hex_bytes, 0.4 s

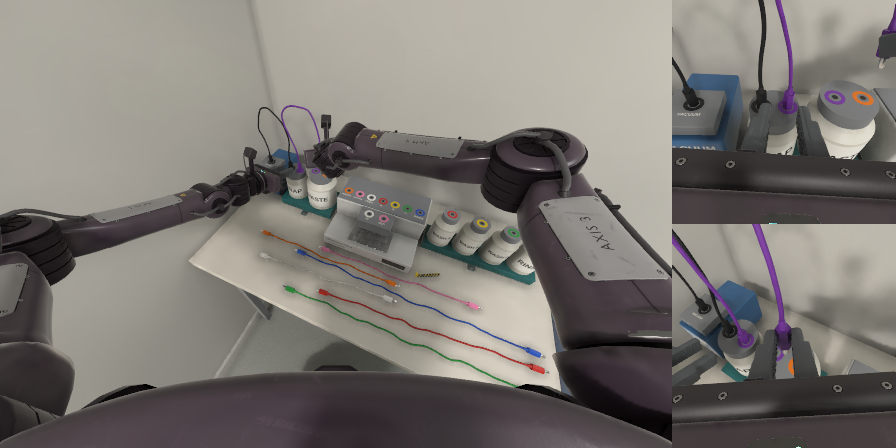R -46 425 605, -16 52 84, 98 0 19, 14. L -169 483 605, 46 33 83, 87 0 -49, 26. Base. Head 0 52. Camera 673, 0 79 61, 100 0 0

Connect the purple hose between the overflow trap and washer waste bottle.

7EB70E8F6800800800ED08487807348058007F9C40800800800800800
